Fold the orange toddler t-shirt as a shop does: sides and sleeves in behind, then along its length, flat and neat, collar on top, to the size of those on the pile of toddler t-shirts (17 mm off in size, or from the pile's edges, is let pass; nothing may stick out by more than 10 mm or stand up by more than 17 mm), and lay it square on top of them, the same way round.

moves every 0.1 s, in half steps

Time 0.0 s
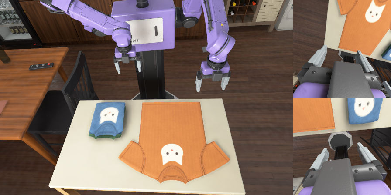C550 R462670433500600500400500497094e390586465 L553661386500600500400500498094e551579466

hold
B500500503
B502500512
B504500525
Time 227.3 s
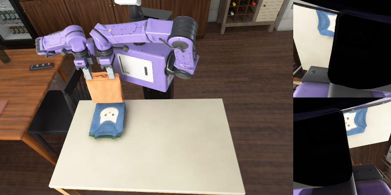C550 R415665419500600491496491401007e351645466 L443665418500600491504509599006e521598395

hold
hold
hold
hold
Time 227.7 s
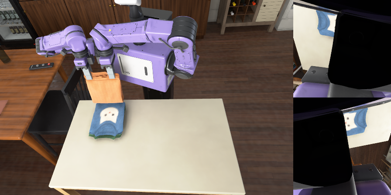C550 R415665419500600491496491401007e351645466 L443665418500600491504509599006e521598395

hold
hold
hold
hold
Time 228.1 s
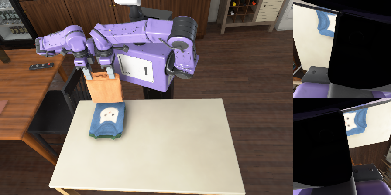C550 R415665419500600491496491401007e351645466 L443665418500600491504509599006e521598395

hold
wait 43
R501502507 L502502505
R502506514503502499500 L501506512503502499500
R503510521504502500500 L502510519504502500500
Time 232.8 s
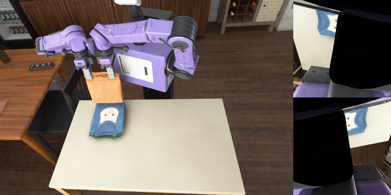C550 R415665420500600491496491400007e351645466 L443665419500600491504509599006e521598395

R503514526506502501500 L502516523506502501500
R502520523507502499500 L503522521506502501500
R502526519507502499500 L503528517507502499500
R501534512509500500500 L502532510509502500500
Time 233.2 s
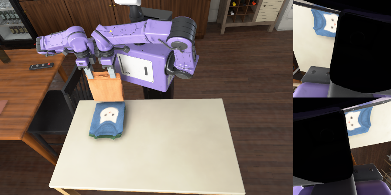C550 R415668423500600494494494400007e351646468 L443668422500600494505506600006e520598394

R499538506509500500500 L499536506509502500500
R500534500510500498500 L500532500511500501500
R501526494512500499500 L501526494512500499500
R502518483513500500500 L500518482513500500500
